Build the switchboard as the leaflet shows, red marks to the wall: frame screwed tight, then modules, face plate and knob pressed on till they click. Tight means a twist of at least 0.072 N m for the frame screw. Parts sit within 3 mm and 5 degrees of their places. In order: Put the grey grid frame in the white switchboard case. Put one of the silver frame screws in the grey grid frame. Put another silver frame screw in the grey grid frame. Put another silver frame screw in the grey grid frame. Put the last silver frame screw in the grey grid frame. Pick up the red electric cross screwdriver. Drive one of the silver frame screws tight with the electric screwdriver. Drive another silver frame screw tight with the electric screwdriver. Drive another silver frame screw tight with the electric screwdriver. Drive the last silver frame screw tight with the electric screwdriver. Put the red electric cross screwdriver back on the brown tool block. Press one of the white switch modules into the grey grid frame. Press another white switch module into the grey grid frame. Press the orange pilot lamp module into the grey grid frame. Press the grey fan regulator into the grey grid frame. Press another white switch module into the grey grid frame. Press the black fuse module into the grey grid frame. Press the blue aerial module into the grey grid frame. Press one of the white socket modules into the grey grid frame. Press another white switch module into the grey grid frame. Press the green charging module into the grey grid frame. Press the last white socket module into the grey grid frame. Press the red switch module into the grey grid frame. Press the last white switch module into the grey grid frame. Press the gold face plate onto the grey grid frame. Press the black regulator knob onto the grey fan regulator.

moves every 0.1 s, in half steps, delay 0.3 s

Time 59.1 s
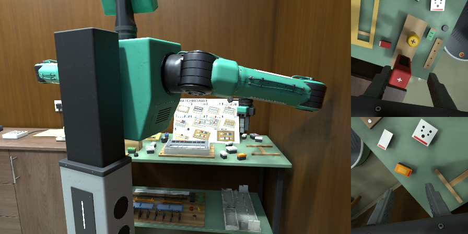C511 R585578541500600500559500581052e611523451 L416548587501600500493500400062e328502554

hold
hold
hold
hold
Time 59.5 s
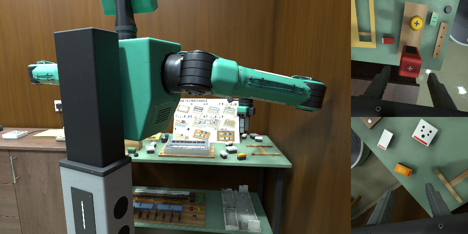C511 R585578541500600500559500581052e611523451 L412552589500600500482500402062e326502552

hold
L501498498
hold
L501496496
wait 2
L497524497
L495552497
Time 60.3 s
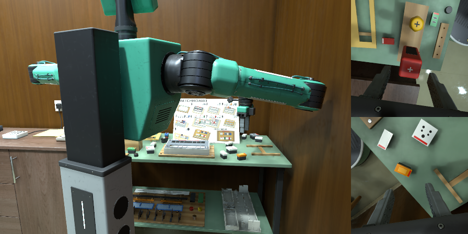C511 R585578541500600500559500581052e611523451 L412551589500600500482500402062e327502552

L493576496
L495584497502502500500e499506502
L497574497
L499552496
